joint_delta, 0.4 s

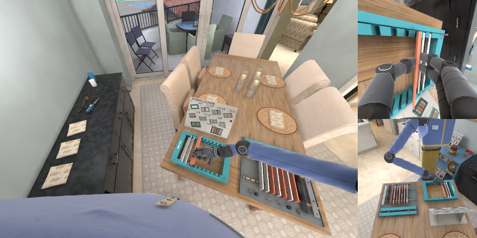R joints 57 41 -101 110 -30 -10 50, 539 39 93, -2 66 -75, 1 75 66, 1, tips 0 -12 176, 15 11 177, -15 11 178. Torso joints 928. Base. Camera 129 21 975, 61 23 -76, 35 -94 0

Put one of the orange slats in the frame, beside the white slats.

R478487499488525473480499t500521490i500483492m500484493 B500500500
